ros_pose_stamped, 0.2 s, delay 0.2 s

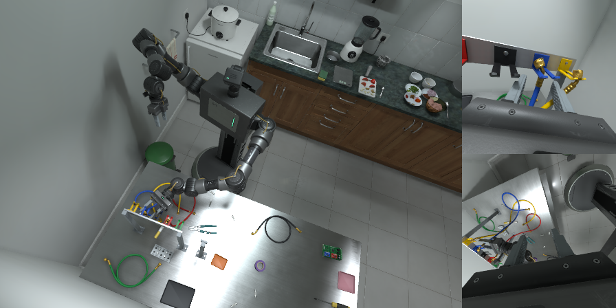R 437 -198 456, 18 24 -95, -97 -14 -22, 50. L 832 35 302, 99 -13 0, -13 -99 2, 50. Base. Camera 971 449 1575, -46 -19 -87, -56 82 12
right_pose: {position: {x: 0.4366, y: -0.1979, z: 0.4556}, orientation: {x: -0.754, y: 0.638, z: 0.009, w: 0.154}}
right_gripper: {position: 0.0503}
left_pose: {position: {x: 0.8318, y: 0.0350, z: 0.3023}, orientation: {x: 0.706, y: -0.039, z: 0.706, w: 0.052}}
left_gripper: {position: 0.0503}
base: {forward: 0.0000, left: 0.0000, turn_left: 0.000}

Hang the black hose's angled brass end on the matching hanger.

right_pose: {position: {x: 0.4366, y: -0.1978, z: 0.4557}, orientation: {x: -0.754, y: 0.638, z: 0.009, w: 0.154}}
left_pose: {position: {x: 0.7904, y: 0.0407, z: 0.3103}, orientation: {x: 0.707, y: -0.042, z: 0.704, w: 0.053}}
